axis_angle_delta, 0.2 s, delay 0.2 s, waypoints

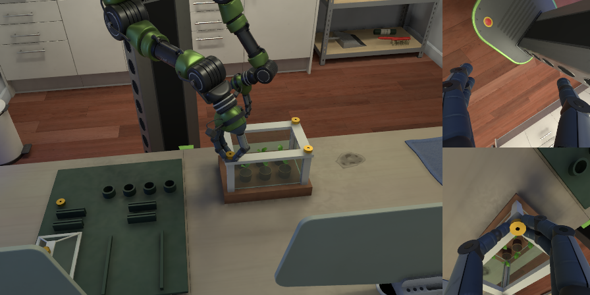R 570 -103 927, 0 0 -100, -93 -36 0, 16, tips 0 -17 145, 12 16 146, -12 17 146. L 78 217 704, -28 -20 -94, -77 -53 34, 126, tips 0 75 145, 12 -74 147, -12 -74 147. Base. Camera 1292 -554 1640, -67 39 -63, 52 85 -3

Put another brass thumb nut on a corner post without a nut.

right position: 0.0 0.0 0.0; rotation: 0.00 0.01 1.00 5.8; gripper: 1.5; thumb: 0.0 -0.1 0.0; index: 0.0 0.1 0.0; middle: 0.0 0.1 0.0
left position: 0.0 0.0 0.0; rotation: 0.90 -0.39 0.21 0.5
base: 0.0 0.0 0.0
